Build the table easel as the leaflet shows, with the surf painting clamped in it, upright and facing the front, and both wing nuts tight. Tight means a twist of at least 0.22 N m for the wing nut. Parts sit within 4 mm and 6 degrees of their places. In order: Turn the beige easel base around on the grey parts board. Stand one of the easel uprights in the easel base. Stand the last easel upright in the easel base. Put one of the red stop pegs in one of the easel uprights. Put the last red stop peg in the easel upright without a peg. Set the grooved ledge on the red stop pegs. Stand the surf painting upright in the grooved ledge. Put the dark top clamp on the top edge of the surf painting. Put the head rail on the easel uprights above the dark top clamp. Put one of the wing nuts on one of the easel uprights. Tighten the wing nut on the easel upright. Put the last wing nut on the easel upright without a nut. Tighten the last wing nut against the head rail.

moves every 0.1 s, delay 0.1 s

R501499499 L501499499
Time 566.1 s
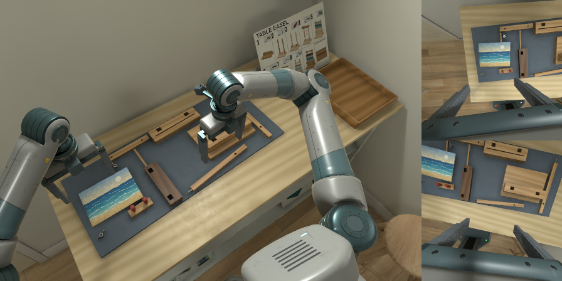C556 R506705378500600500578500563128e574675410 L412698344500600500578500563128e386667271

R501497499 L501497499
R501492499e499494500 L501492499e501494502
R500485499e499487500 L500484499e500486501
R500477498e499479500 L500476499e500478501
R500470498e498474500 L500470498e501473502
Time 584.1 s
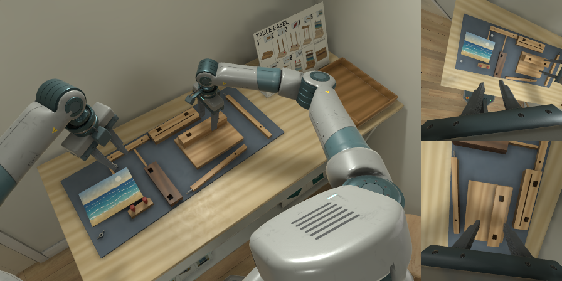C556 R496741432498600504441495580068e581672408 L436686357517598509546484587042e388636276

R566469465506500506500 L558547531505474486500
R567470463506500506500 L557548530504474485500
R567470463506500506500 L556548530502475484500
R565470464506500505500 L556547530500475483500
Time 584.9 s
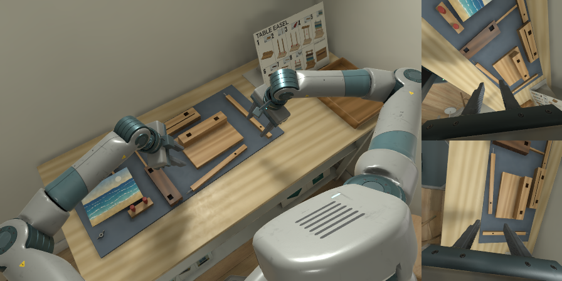C556 R540720410484596521443473578068e636657392 L476720380539588529480477595042e399668292

R513493491 L555547531498477480500
R505497496500499500500 L554547531498478481500
L552545529498479482500
L546543525499481484500e538549507
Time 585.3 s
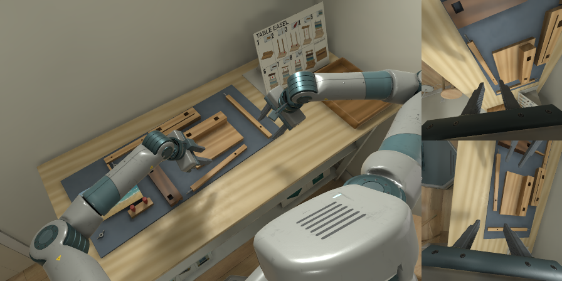C556 R547717407482596522443472577068e643654387 L495737391549579538451489587042e411687298

L534539518500486488500
L520534510500491493500
L508525504
L502516501
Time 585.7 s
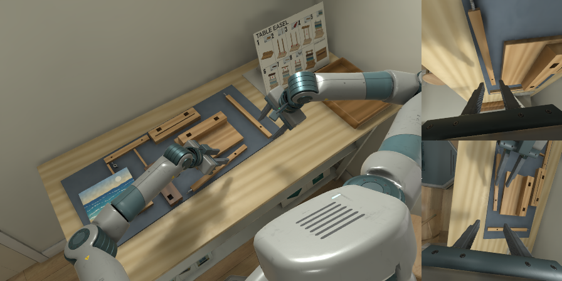C556 R547717407482596522443471577068e644654387 L509751399553571545436499576042e422701299

L500508500
hold
hold
hold
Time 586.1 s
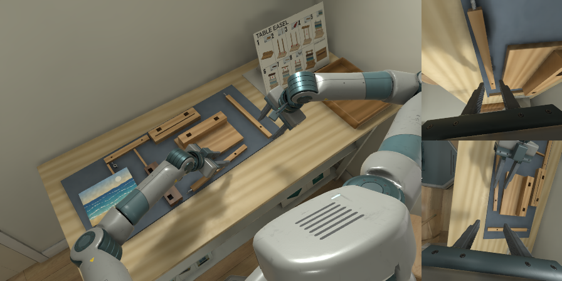C556 R547717407482596522443471577068e643654387 L509756399553571546434500575042e424704298

hold
L500499498
L500498497
L500498496
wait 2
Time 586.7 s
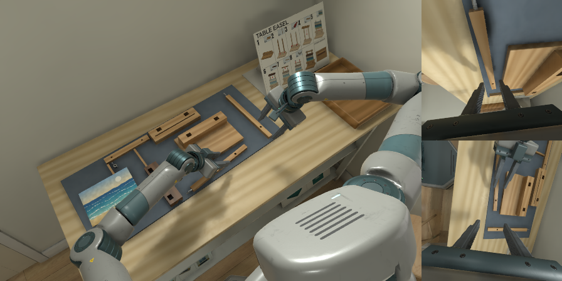C556 R547717407482596522443472577068e643654387 L509755399553571546434500575042e424704298

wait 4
L500504499500499499500
L500510500
L500516499
L500517499
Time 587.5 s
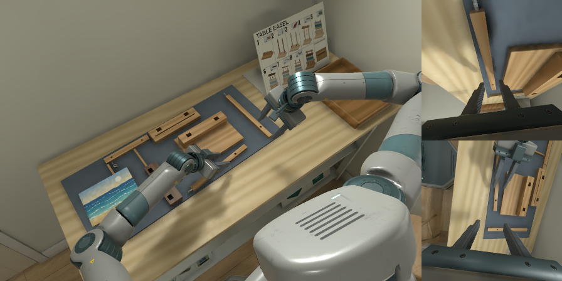C556 R547717407482596522443471577068e643654387 L509757399553571547434500575042e424705298

L500517499
L500515499
L500510499
L499506499
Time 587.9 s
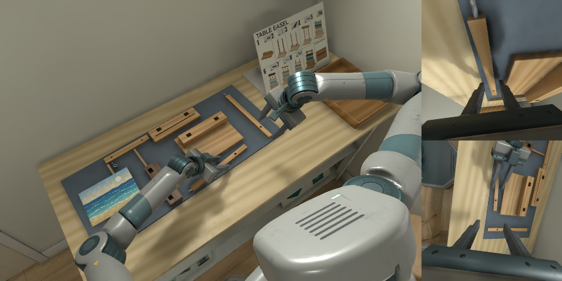C556 R547717407482596522443472577068e643654387 L509763399553571547434501575042e426708297

hold
hold
hold
L500499498500500500460
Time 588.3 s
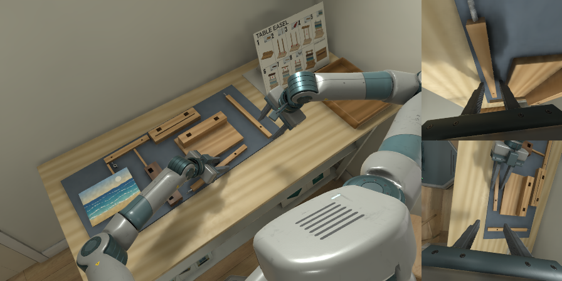C556 R547717407482596522443471577068e643654387 L509765399553571547434500575042e426709296

L500499498500500500460
L500499499500500500468
hold
hold
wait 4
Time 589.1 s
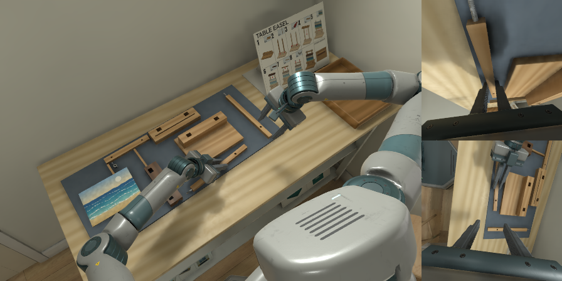C556 R547717407482596522443472577068e643654387 L509765399553571547434500575019e426709296

hold
L500495499
L500490499
L500481499501500500500
L499473500502501502500
L496468501504503507500
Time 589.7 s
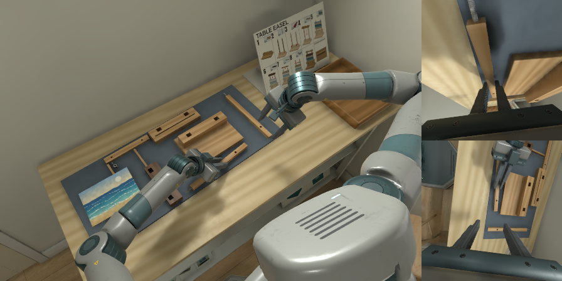C556 R547717407482596522443472577068e643654387 L509762399553571547434500575019e426708297

L492467503506506513500
L486469506511510521500
L482471509514513528500
L479472511516515533500
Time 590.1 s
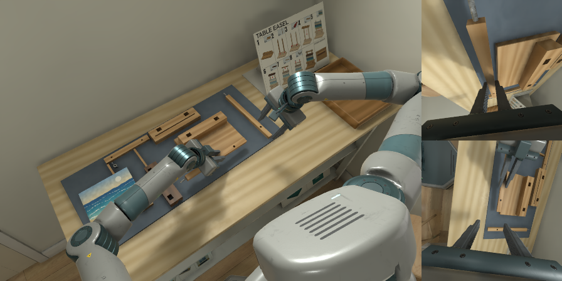C556 R547717407482596522443471577068e643654387 L506751401544575550442481579019e422700301

L478471512517516535500
L477470513518516536500e497456520
L477470513517516536500
L478469512515516536500
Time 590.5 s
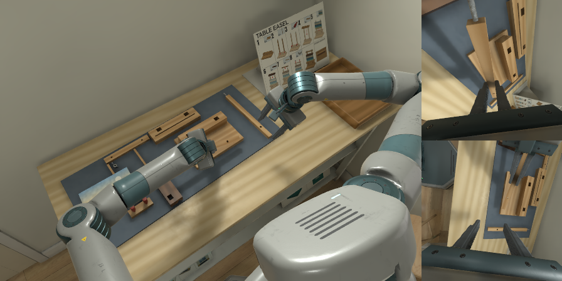C556 R547717407482596522443472577068e643654387 L498741406521577560474445580019e420685307

L478469512512516537500
L477470511508516538500
L477470510504515539500
L477470510501513540500
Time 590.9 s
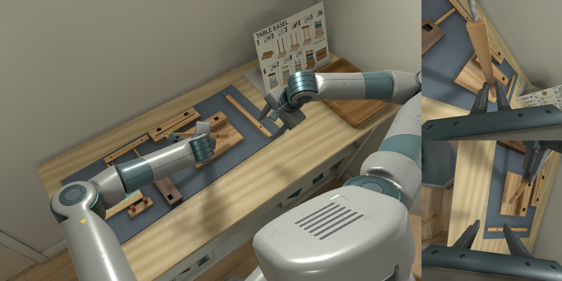C556 R547717407482596522443472577068e643655387 L490731410500573568518433572019e422669314

L477469510500513541500
L477469510499512541500
L477469510499512541500
L479473509499511537500
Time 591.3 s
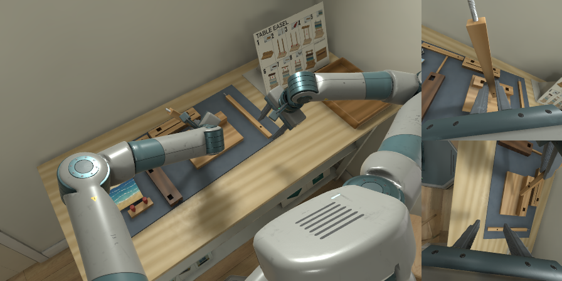C556 R547717407482596522443472577068e643655387 L482720414476567571559453565019e430650321

L482479507499510532500
L487490505499507524500
L492501503500504516500
L496509501
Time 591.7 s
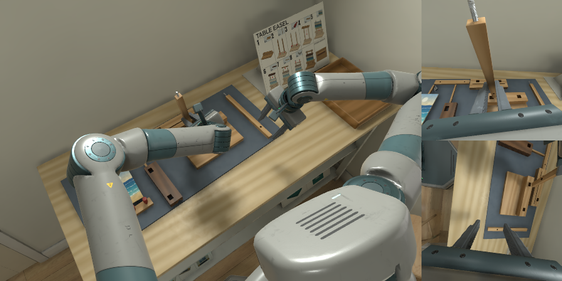C556 R547717407482596522443472577068e643655387 L476715417461556573579480558019e438639325

L499514499500501503500
L499512498
L500508498
hold
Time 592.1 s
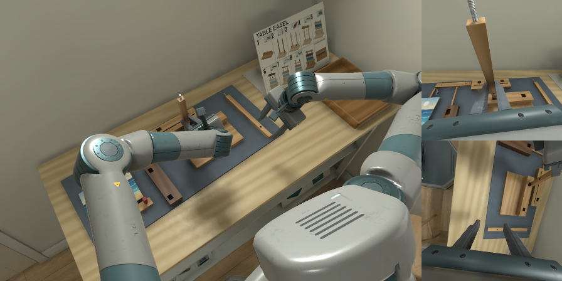C556 R547717407482596522443472577068e643655387 L475719418459554574581484557019e441641327

L500501499
hold
hold
L500499498
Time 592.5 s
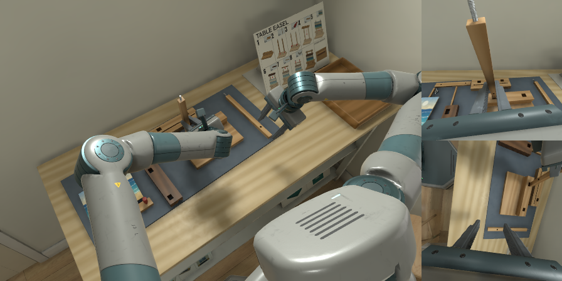C556 R547717407482596522443471577068e643655387 L475720418459554574581484557019e441642327

hold
hold
hold
L500498497
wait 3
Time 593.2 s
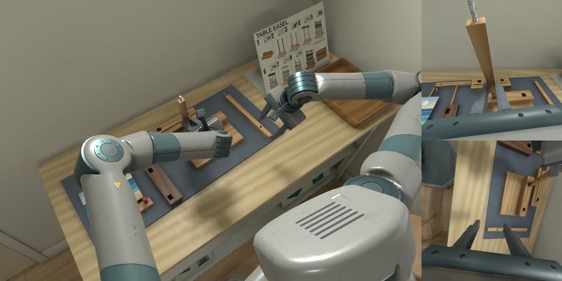C556 R547717407482596522443472577068e643655387 L475720418459554574581484557019e441642327

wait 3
L500499499
L500500499
L500501499501499500500
L500502499
L500503498
L500504498500499500500
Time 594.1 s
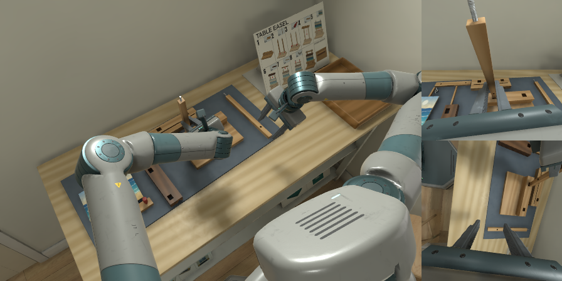C556 R547717407482596522443472577068e643655387 L475721418459554574580483557019e441643327

L500503497
L499502497
hold
L499500498498500500500
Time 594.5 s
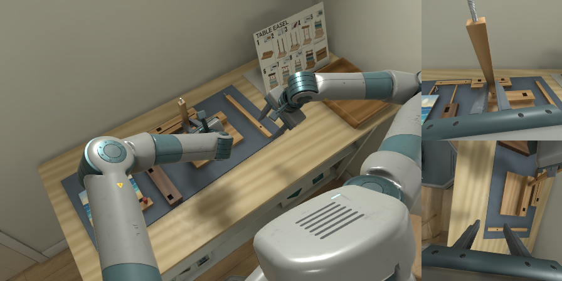C556 R547717407482596522443472577068e643655387 L475722418458554573580483558019e442644327

L500499500497500500500
L500499502495500500500
L500499503495500500500
L500499504494500500500
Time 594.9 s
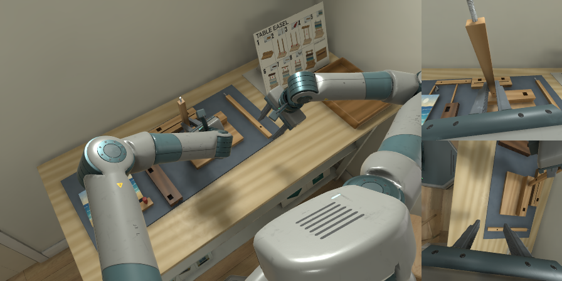C556 R547717407482596522443472577068e643655387 L475722418458556572580485558019e442643327

L501498504495500500500
L501498504495500501500
L501498504495500501500
L500498504495500500500
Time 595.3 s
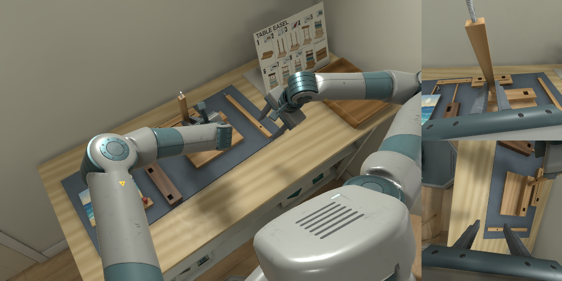C556 R547717407482596522443472577068e643655387 L475722420458561568580489559019e444642328

L500498504495500500500
L500498504495500500500
L500498504495500500500
L500498504495500500500
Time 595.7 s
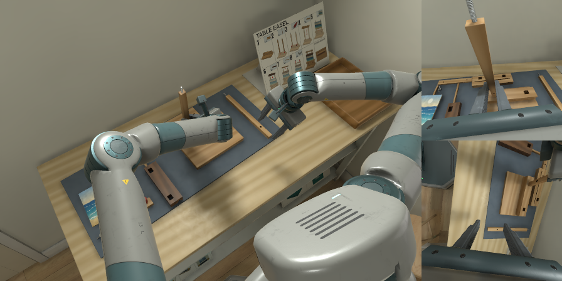C556 R547717407482596522443472577068e643655387 L475722422458565563580493560019e446641329

L500498504495500500500
L500498504495500500500
L500499504496500500500
L500500503497500501500
